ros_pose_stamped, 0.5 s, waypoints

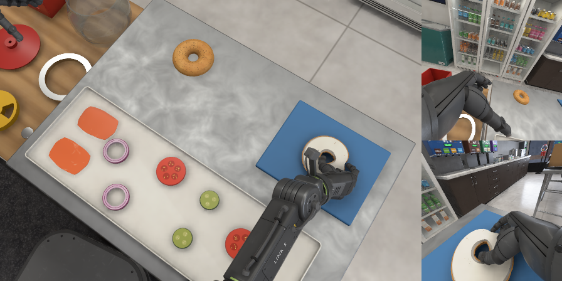R 607 -580 907, 69 18 -70, 17 -98 -9, 30, tips 13 10 105, 13 69 105, 5 37 63, -9 33 56, -18 33 50. L 553 92 1118, 13 -77 -63, -96 -24 10, 81, tips 13 10 103, 18 -89 104, 3 -89 105, -11 -90 102, -24 -88 86. Base. Camera 254 -452 1765, 31 16 -94, 42 -91 -1
right_pose: {position: {x: 0.6070, y: -0.5796, z: 0.9065}, orientation: {x: -0.919, y: -0.061, z: -0.382, w: 0.073}}
right_gripper: {position: 0.0300}
right_thumb: {thumb_x: 0.0130, thumb_y: 0.0103, thumb_z: 0.1045}
right_index: {index_x: 0.0128, index_y: 0.0693, index_z: 0.1051}
right_middle: {middle_x: 0.0053, middle_y: 0.0366, middle_z: 0.0627}
right_ring: {ring_x: -0.0090, ring_y: 0.0333, ring_z: 0.0559}
right_little: {little_x: -0.0182, little_y: 0.0331, little_z: 0.0497}
left_pose: {position: {x: 0.5532, y: 0.0917, z: 1.1176}, orientation: {x: 0.725, y: -0.537, z: 0.310, w: 0.300}}
left_gripper: {position: 0.0806}
left_thumb: {thumb_x: 0.0126, thumb_y: 0.0103, thumb_z: 0.1033}
left_index: {index_x: 0.0177, index_y: -0.0890, index_z: 0.1043}
left_middle: {middle_x: 0.0033, middle_y: -0.0895, middle_z: 0.1053}
left_ring: {ring_x: -0.0106, ring_y: -0.0901, ring_z: 0.1021}
left_little: {little_x: -0.0236, little_y: -0.0879, little_z: 0.0858}
base: {forward: 0.0000, left: 0.0000, turn_left: 0.000}

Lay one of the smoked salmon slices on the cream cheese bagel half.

right_pose: {position: {x: 0.5682, y: -0.5134, z: 0.9534}, orientation: {x: -0.912, y: -0.159, z: -0.366, w: 0.100}}
right_gripper: {position: 0.0360}
right_thumb: {thumb_x: 0.0130, thumb_y: 0.0053, thumb_z: 0.1045}
right_index: {index_x: 0.0128, index_y: 0.0722, index_z: 0.1052}
right_middle: {middle_x: 0.0053, middle_y: 0.0369, middle_z: 0.0627}
right_ring: {ring_x: -0.0080, ring_y: 0.0343, ring_z: 0.0559}
right_little: {little_x: -0.0179, little_y: 0.0331, little_z: 0.0497}
left_pose: {position: {x: 0.5531, y: 0.0917, z: 1.1177}, orientation: {x: 0.725, y: -0.537, z: 0.311, w: 0.300}}
base: {forward: 0.0000, left: -0.0001, turn_left: 0.000}
